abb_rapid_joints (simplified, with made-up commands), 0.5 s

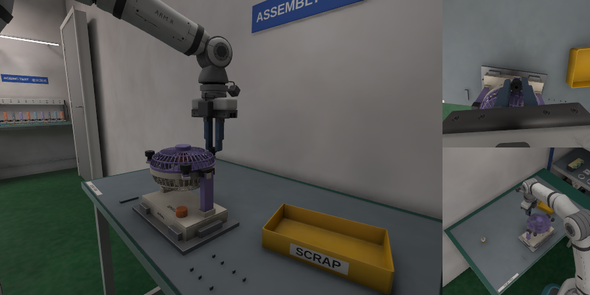R joints 29 27 86 0 68 -28, 558 -278 170, 0 0 -100, -3 -100 0, 19. Torso joints 372. Base. Camera 98 -593 275, 83 53 -19, 54 -84 1
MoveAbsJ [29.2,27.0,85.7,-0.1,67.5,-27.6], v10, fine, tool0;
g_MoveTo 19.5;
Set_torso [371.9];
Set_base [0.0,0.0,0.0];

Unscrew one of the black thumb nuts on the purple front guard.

MoveAbsJ [29.1,27.0,85.6,-0.2,67.6,-34.4], v10, fine, tool0;
g_MoveTo 34.5;
